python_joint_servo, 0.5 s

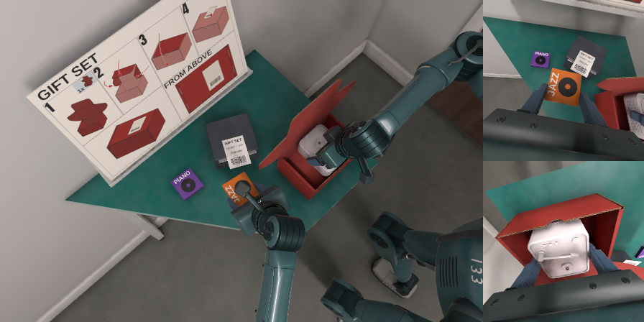R joints 93 24 -89 107 -108 91 -89, 470 -53 103, 34 -5 -94, 15 99 0, 83. L joints 76 51 -67 113 -120 75 -137, 543 172 150, 61 -20 -77, -31 -95 0, 61. Torso joints 305. Base. Camera 398 347 1045, 21 -25 -94, -78 -63 -1
right.servo_j([1.616, 0.422, -1.562, 1.864, -1.877, 1.589, -1.554])
right.gripper.move(0.083)
left.servo_j([1.326, 0.882, -1.172, 1.978, -2.097, 1.303, -2.397])
left.gripper.move(0.061)
torso.move(0.305)
base.move(0.000, 0.000, 0.000)

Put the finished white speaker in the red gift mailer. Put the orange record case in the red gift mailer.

right.servo_j([1.516, 0.419, -1.645, 1.855, -2.002, 1.501, -1.523])
right.gripper.move(0.070)
left.servo_j([1.326, 0.883, -1.172, 1.979, -2.097, 1.303, -2.396])
left.gripper.move(0.052)
